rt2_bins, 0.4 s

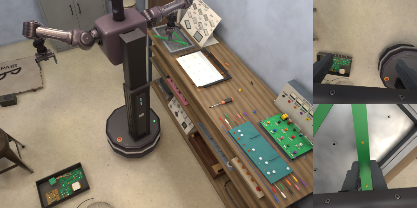R 277 -578 832, 0 0 -100, -59 81 0, 19. L 439 456 896, 0 0 -100, 0 -100 0, 110. Base. Camera -1184 572 2223, 51 -36 -78, -55 -83 2

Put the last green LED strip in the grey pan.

0 128 128 128 128 127 128 235 128 128 128 128 128 128 0 134 131 132
